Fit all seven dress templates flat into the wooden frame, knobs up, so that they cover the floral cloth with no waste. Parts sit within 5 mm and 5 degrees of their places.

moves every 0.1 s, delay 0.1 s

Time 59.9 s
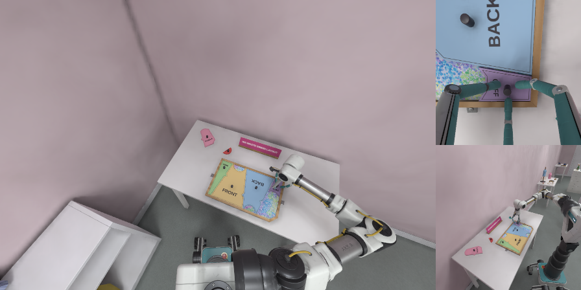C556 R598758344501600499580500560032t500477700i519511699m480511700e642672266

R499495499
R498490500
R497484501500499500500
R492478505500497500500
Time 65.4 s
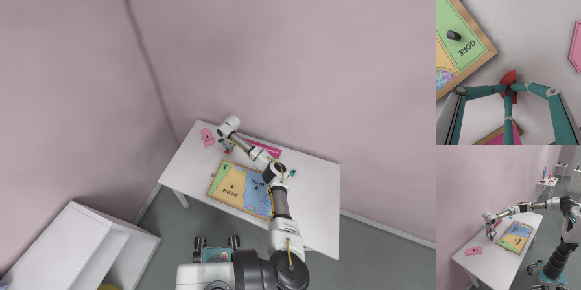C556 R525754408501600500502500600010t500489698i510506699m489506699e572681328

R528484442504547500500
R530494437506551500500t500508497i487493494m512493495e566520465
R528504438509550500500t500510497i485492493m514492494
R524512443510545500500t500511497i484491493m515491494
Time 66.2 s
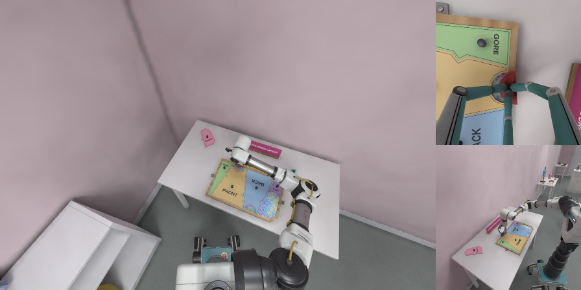C556 R539752379506599513577487562010t500490699i509506699m489506699e604692310

R501502494501504500500
R500500498
R499499499
hold
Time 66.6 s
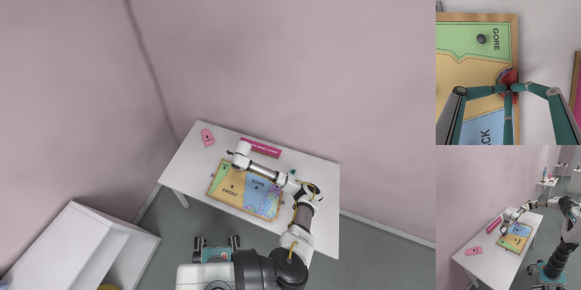C556 R541754376507598516582485556010t500490698i509506699m489506699e606694308

Rm516492493
R498500499
R497503499501501499500
R496505499
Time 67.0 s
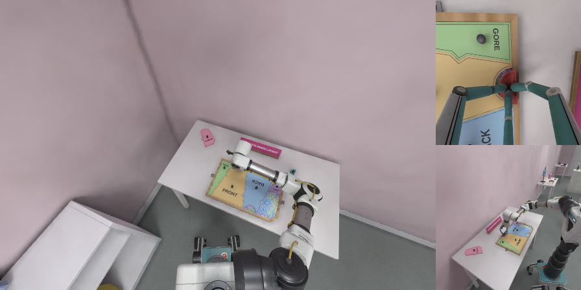C556 R541754376507599516582485556010t500490698i510506699m489506698e606693308

R496506499
R497505498
R497503496
R497501494
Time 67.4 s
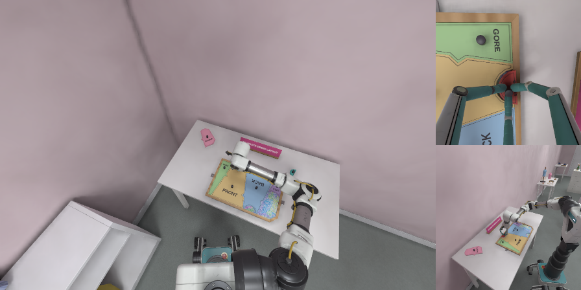C556 R540756376508598516582484555010t500490698i510506699m490506698e605695308

R497499493
R498499495497499501500
R500500498493496502500
R500501501490498504500
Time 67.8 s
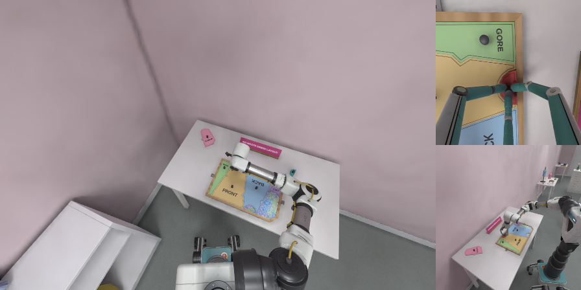C556 R539756375508598516582485555010t500490698i510506699m490506698e606695308

R499502503489504504500
R498501504490507504500
R499501503491503504500t500509497i484489493
R500500502494499503500
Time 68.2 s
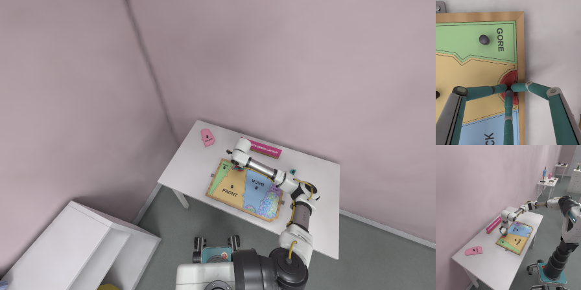C556 R539757375504600506583494555010t500490698i510506699m490507698e603694309

R501500501
hold
R500499500t500508498i487491494m513493495
Rt500506499i489493496m511494496
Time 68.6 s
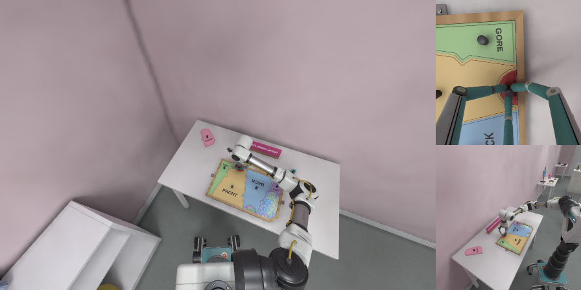C556 R539758376501600500583499556010t500490698i510506699m490506698e602694310

hold
Rt500507498m511495496
hold
Rt500506498i490494496m510495497
Rt500503499i495497498m505498498
Rt500501500i499500500m501500500
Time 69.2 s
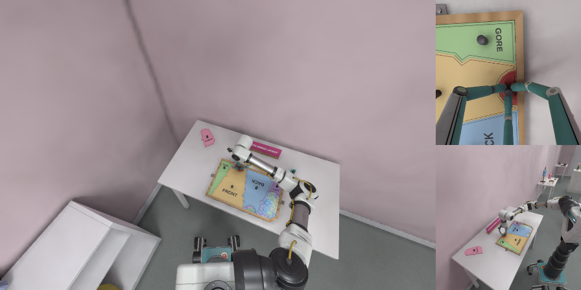C556 R540758376501600500583499556010t500489699i510506699m489506698e603694310

R499498499t500499500i501500500m499500500
Rt500498500i501501500m499501500
Rt500498500i502501500m498501500
Rt500497500i502501500m498501500
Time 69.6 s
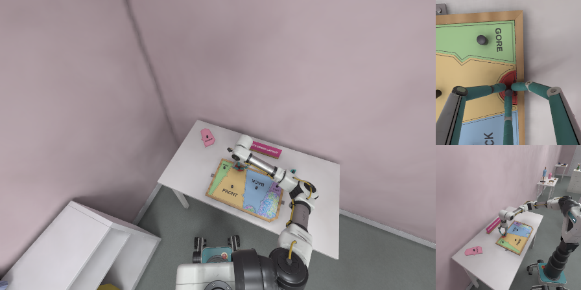C556 R540757376501600500583499556014t500487699i512507699m488507699e603694310

Rt500491500i507504500m493504500
Rt500491500i507504500m493504500
Rm495503500
hold
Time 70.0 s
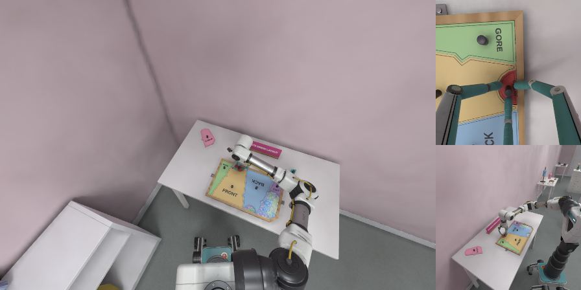C556 R540757376501600500583499556029t500479699i518510699m481511699e603694310

R499498499
R499496499
R499491499e501494502
R499485499e502491503
R499481499
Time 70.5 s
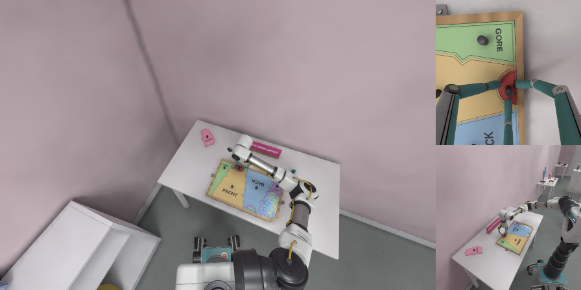C556 R540757376501600500583499556033t500477700i520511699m480512699e603694310

R499478499
R499480499
R499483499
hold
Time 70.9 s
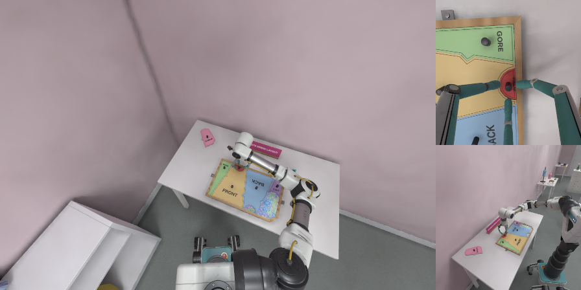C556 R540751376501600501583499556033t500477700i520511699m480512699e603691311

R499493500
R499496499
hold
hold
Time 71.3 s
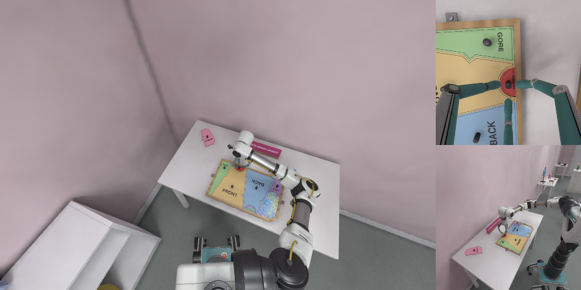C556 R540749376501600500583499556033t500477700i520511699m480512699e603690312

hold
B501501501
B508504506
B521509517
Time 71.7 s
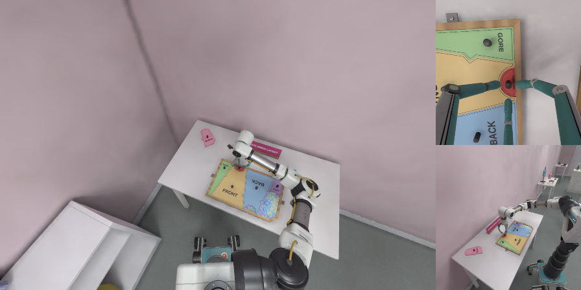C556 R539749376501600501583499556033t500477700i520511699m480512699e603690312

B535515529
B546521538
B553525543
R497498499 B555525544
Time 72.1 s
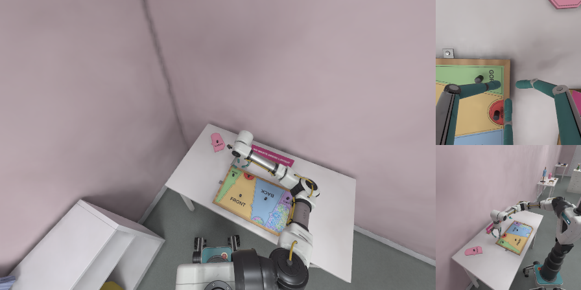C556 R537749376501600500583499556033t500477700i520511699m480512699e603690308

B550522541
B540517533
B527511523
Ri501500500 B512504511
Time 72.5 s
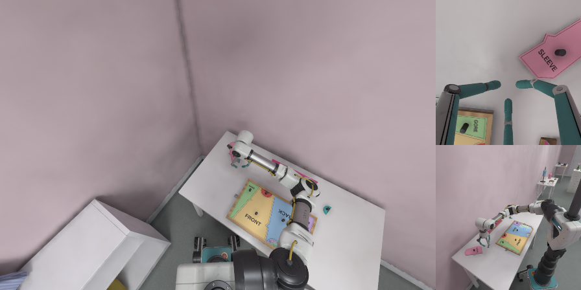C556 R540749375502600500583499556033t500477700i520511699m480512699e606690309

hold
hold
R501499499500500500500
hold
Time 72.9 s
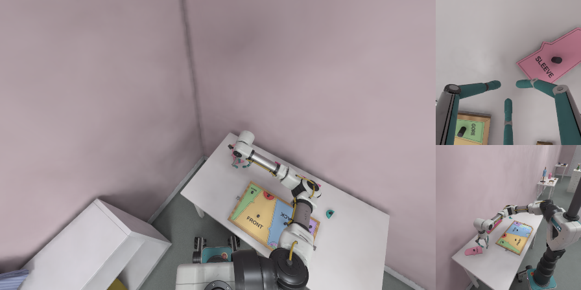C556 R541748376501600501583499556034t500477700i521511699m480512699e604690312

hold
hold
hold
hold
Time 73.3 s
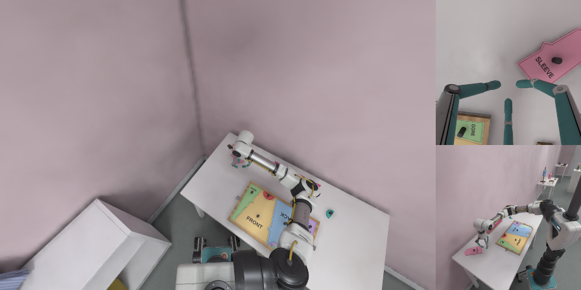C556 R540749376501600500583499556034t500477700i521511699m480512699e603690312

hold
R499499506500496500500
R499499516500491500500
R500500535500481500500
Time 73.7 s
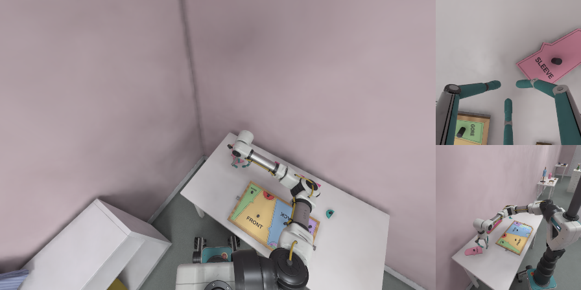C556 R540749377501600500582499557034t500477700i521511699m480512699e603690312

R500502552500473501500
R501505565500466501500
R501509569500464501500
R500508559501469500500
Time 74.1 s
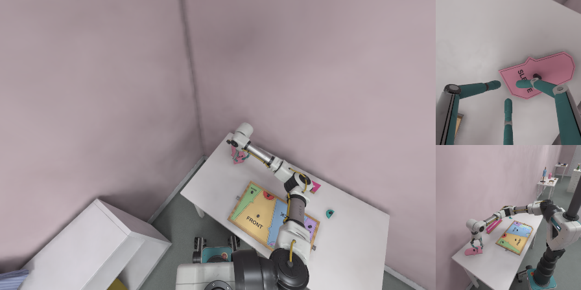C556 R540750392500600499563500577034t500477700i521511699m480512699e596687318

R500507543501477500500
R500504524501486500500
R500501512
hold
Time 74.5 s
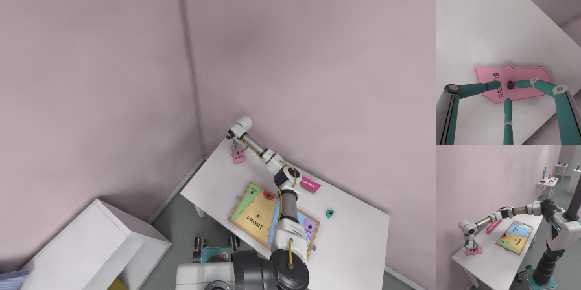C556 R540753405500600499543501590034t500477700i521511699m480512699e584683324

hold
hold
hold
R500503498501500500500t500503500i498499500m501499500
R500508497t500504500i496498500m503498500
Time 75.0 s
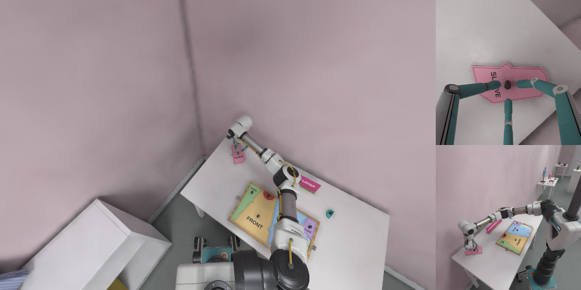C556 R540753406500600500542500591034t500477700i521511699m480512699e583683325

R500514497501500499500
R499517497t500503499i497499499e499505499
R499515498t500507498i492496498m508496498
R499511498t500501500i499500500m501500500
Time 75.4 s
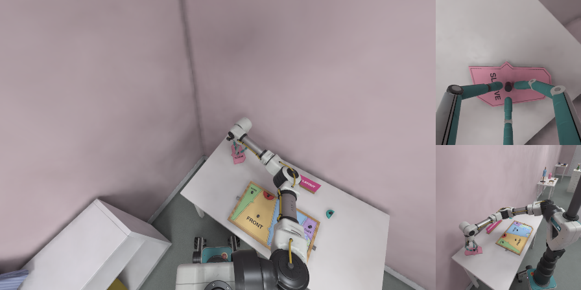C556 R541757406501600500542499591024t500482699i516509699m483510699e583685324

Rt500504500i495497499m505497499
Rt500496501i504502501m497502501
hold
Rm497502501
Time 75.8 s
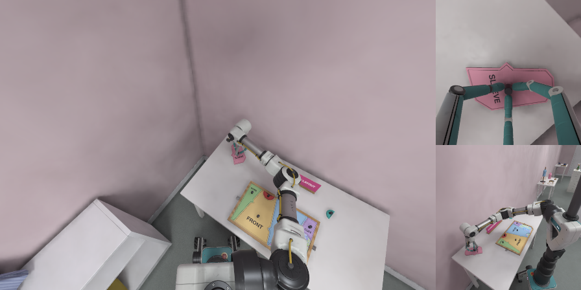C556 R541759406501600500542499591020t500483699i514508699m486508698e583685324

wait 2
Rt500504500i497498500m503498500
hold
Rt500504500i497498500m503498500
Rt500504500i497498500m503498500
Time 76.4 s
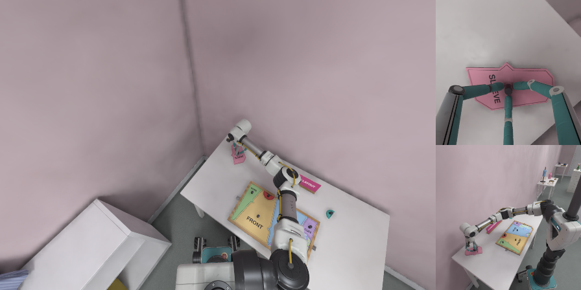C556 R541759406501600500542499591019t500485699i514508699m486508699e583685324

Rt500501500i499499500m501499500
Rt500505498i493496498m507496498
Rt500508497i489494496m511494496
Rt500504499i494496498m505497498
R499497499t500505498i493495497m506497497
R499493499t500507498i491494496m507496497
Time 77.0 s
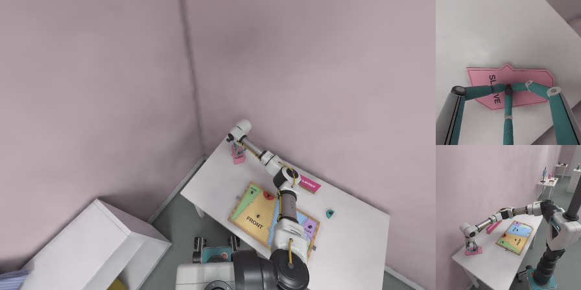C556 R541759406501600500542499591011t500488699i511506699m491505698e583685324

R499487499i490494496m508495497
R499478499
R499468498
R499458498t500508498i490493496m509495497
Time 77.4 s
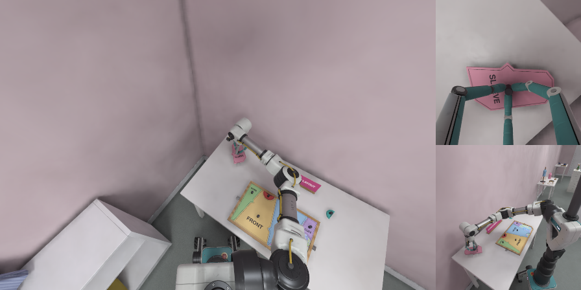C556 R541756406501600500542499591011t500488699i511507699m491505698e584684324

R499452498t500509497i488492495m511494496
R499450499t500510496i486491494m513493495
R499455498t500511496i486490494m513493494
R499463499
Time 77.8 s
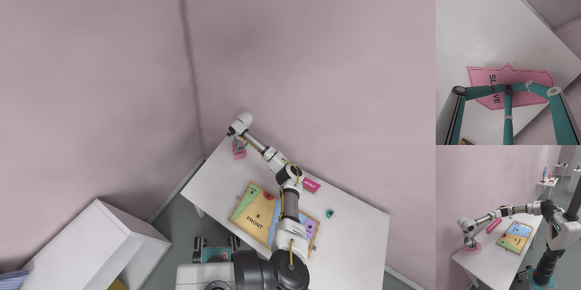C556 R541742406501600501542499591010t500489698i511506699m491505698e585679325

R499473498
R499482499i485490493
hold
hold
